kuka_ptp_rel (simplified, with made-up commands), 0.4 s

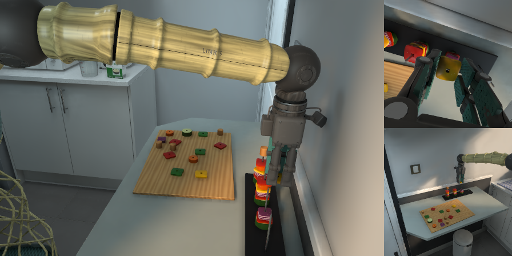R joints 114 37 39 47 -50 -79 18, 946 -568 153, 0 1 -100, -35 -94 -1, 34. Torso joints 685. Camera 637 -1072 525, 20 88 -43, 98 -22 1

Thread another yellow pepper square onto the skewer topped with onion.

PTP_REL {A1 -0.63, A2 0.11, A3 -0.13, A4 -1.69, A5 0.62, A6 -0.41, A7 -0.62}
GRIP(31.6)
